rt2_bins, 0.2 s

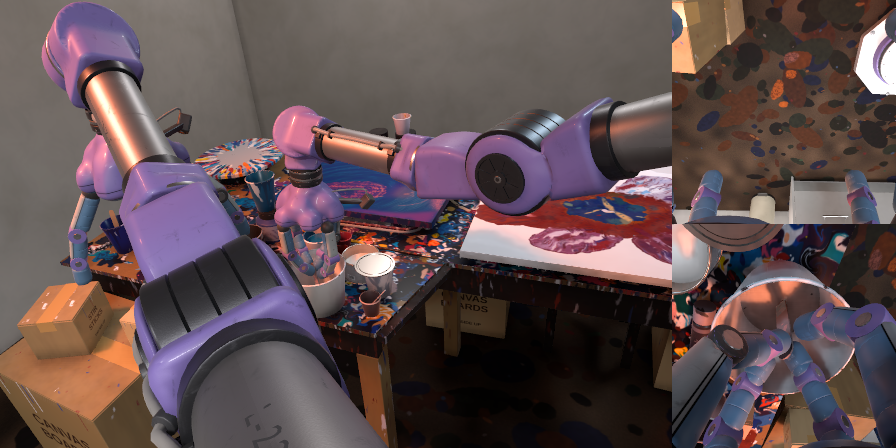R 776 -221 94, 2 8 -100, 14 99 8, 0, tips 0 -5 177, 25 0 177, 0 11 178, -25 0 177. L 736 53 304, 0 0 -100, -37 -93 0, 195, tips 0 110 179, 110 0 179, 0 -110 179, -110 0 179. Camera 123 236 652, 67 -54 -51, -68 -72 -13

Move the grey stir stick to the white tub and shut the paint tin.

0 128 128 141 128 128 128 255 128 125 129 129 128 128 128 137 133 127 128 128 128 128 128 128 128 128 0 128 128 128 128 128 128 128 128 128 128 128 128
